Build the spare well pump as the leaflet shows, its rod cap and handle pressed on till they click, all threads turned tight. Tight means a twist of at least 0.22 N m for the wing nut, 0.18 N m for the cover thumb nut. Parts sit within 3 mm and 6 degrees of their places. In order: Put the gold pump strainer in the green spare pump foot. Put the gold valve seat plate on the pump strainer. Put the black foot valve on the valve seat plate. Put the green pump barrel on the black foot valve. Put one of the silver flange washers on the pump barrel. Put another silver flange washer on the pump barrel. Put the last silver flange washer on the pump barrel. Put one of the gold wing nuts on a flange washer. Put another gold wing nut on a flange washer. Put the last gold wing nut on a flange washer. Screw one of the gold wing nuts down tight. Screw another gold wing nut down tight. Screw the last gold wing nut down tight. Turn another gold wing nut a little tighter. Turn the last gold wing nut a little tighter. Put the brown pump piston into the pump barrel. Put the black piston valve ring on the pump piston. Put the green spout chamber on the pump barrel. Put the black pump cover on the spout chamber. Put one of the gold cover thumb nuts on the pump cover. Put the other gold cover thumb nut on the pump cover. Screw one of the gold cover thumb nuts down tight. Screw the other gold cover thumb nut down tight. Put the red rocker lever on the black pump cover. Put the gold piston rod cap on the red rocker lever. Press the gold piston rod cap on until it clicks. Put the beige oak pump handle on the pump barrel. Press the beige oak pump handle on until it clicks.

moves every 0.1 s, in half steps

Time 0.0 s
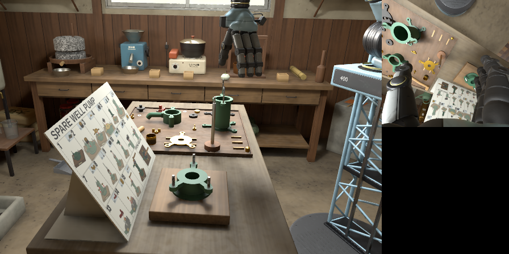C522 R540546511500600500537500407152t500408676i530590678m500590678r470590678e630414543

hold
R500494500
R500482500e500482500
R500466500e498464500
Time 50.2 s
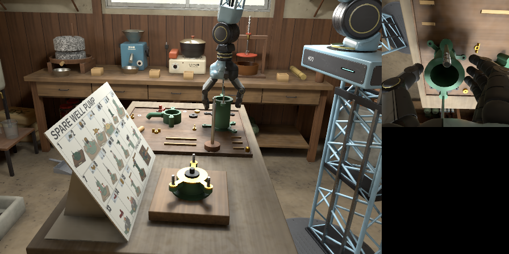C522 R536595562500600500400500508105t500435676i530562678m500563678r470563678e563415547

hold
Rt500502500i500498500m500498500r500499500
Rt500505500i500495500m500494500r500495500
hold
Rt500504500i500495500m500494500r500495500
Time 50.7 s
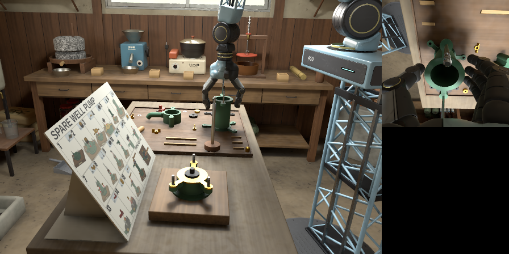C522 R536595562500600500400500508096t500439676i530558678m500558678r470558678e563415547

Ri500495500m500495500r500495500
Rt500502500i500495500m500495500r500495500
Rt500503500i500495500m500495500r500495500
Rt500504500i500495500m500495500r500495500
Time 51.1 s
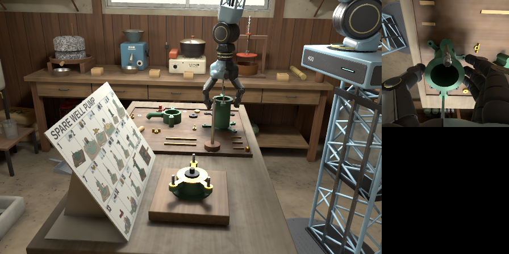C522 R536595562500600500400500508087t500441676i530552678m500552678r470553678e563415547

Rt500504500i500495500m500495500r500495500
Rt500504500i500495500m500495500r500495500
Rt500505500i500495500m500495500r500495500
Rt500505500i500495500m500495500r500495500
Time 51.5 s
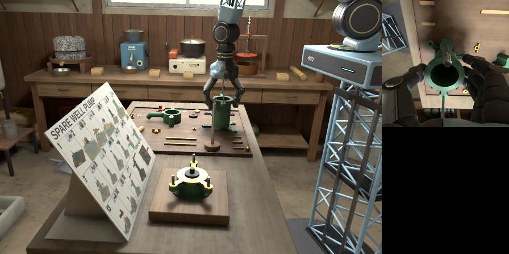C522 R536595562500600500400500508077t500446676i530547678m500546678r470547678e563415547

Rt500505500i500495500m500495500r500495500
Rt500505500i500495500m500495500r500495500
Rt500500501i500495500m500495500r500495500
Rt500499500i500495500m500501500r500495500
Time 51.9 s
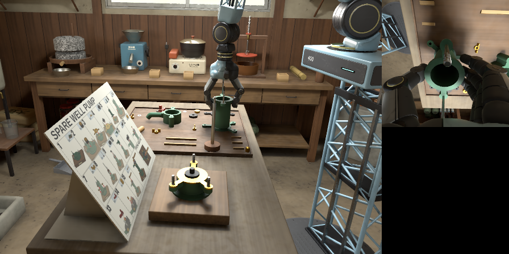C522 R536595562500600500400500508072t500448676i530541678m500543678r470541678e563415547

Ri500495500m500501500r500495500
Ri500495500r500495500
Ri500495500r500495500
Ri500495500r500495500
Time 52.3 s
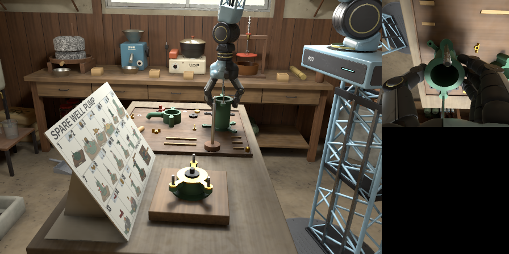C522 R536595562500600500400500508073t500447676i530535678m500544678r470535678e563415547

Ri500495500r500495500
Ri500495500r500495500
Ri500495500r500495500
Ri500495500r500499500
Rt500501500i500499500r500499500
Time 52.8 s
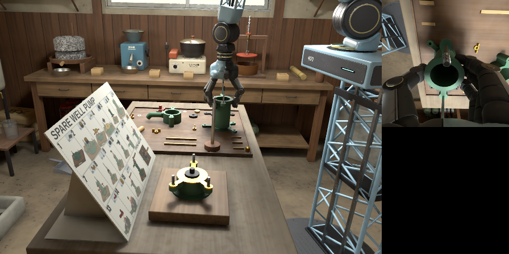C522 R536595562500600500400500508074t500447676i530529678m500544678r470531679e563415547

Rt500513499i500495498m500494499r500494498
Rt500524496i500490496m500488498r500488496
Rt500532493i500485495m500484497r500483495
R500498500t500529494r500483495
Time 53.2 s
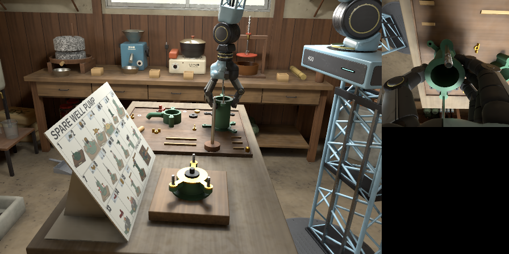C522 R536596562499600500400499508067t500452675i530528677m500542677r470530678e563415547

R500490500t500530494i500484496m500482497r500481495
R500480500r500480495
R500470500m500481497
R500462500
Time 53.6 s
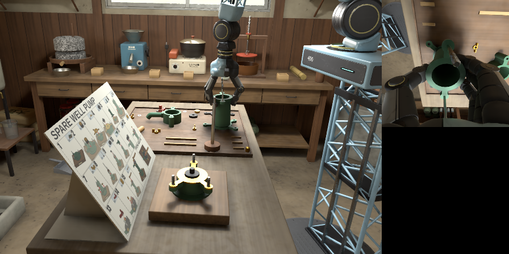C522 R536592562499600500400499508065t500454675i530528678m500543678r470531679e565413547

R500460500t500527494i500483495m500480496r500478493
R500450500
R502462500
hold
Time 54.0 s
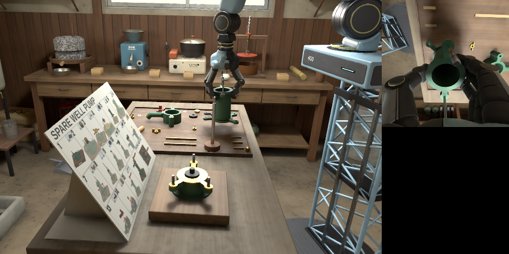C522 R536586561500600500400500508065t500454675i530527678m500542678r470531679e571408543

hold
hold
R509474477500504500500
R520460450500508500500
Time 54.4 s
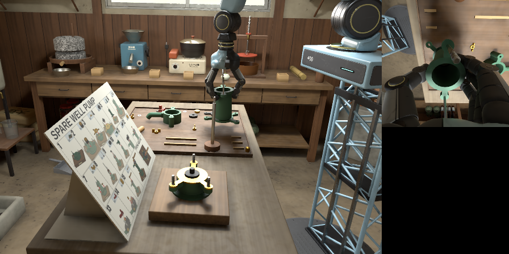C522 R537584559500600500400500510065t500454675i530527678m500542678r470531679e572408541

R529458421502514500500t500528494i500485495m500482496r500481494
R535466405502520500500e542476447
R536472397500526500500e543478461
R538472400498528500500e543482459
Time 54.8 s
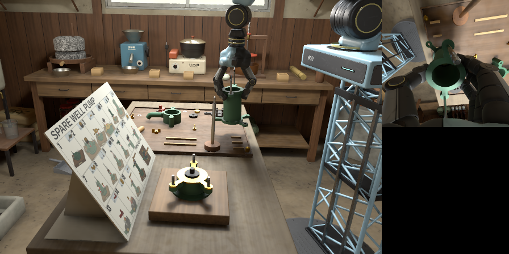C522 R543579541499600501403499523065t500454675i530527678m500543678r470531679e580401530

R540474400500530500500e545484455
R538474398500530502500e545486457
R536476401500530502500e543490459
R535474407500530500500e543490461
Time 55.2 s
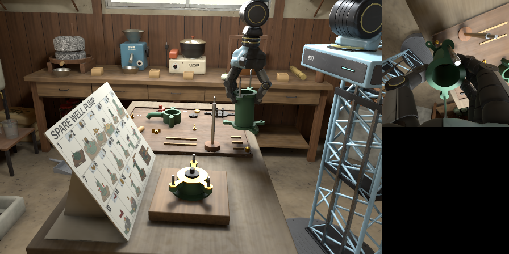C522 R552576516498600501412498547065t500454675i530527678m500542678r470531679e589397519

R535476409498532500500e542494465
R531476409498532500500e540494468
R529476409500532500500e538498470
R523474406500534500500e533498474
